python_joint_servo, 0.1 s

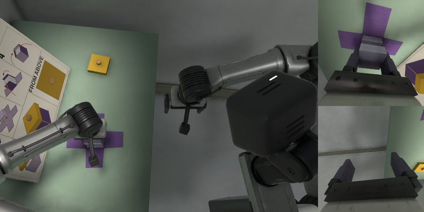R joints 103 17 -102 113 -82 78 -78, 408 8 932, 0 0 -100, 13 99 0, 94. L joints 100 67 -117 130 81 -74 57, 377 300 844, 0 0 -100, 13 99 0, 53. Torso joints 236. Base. Camera 143 210 1740, 32 -15 -94, -16 -98 10
right.servo_j([1.792, 0.291, -1.777, 1.970, -1.425, 1.362, -1.370])
right.gripper.move(0.094)
left.servo_j([1.741, 1.162, -2.034, 2.277, 1.422, -1.293, 0.987])
left.gripper.move(0.053)
torso.move(0.236)
base.move(0.000, 0.000, 0.000)

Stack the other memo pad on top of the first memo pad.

left.servo_j([1.711, 1.154, -2.043, 2.266, 1.390, -1.270, 0.992])
left.gripper.move(0.047)
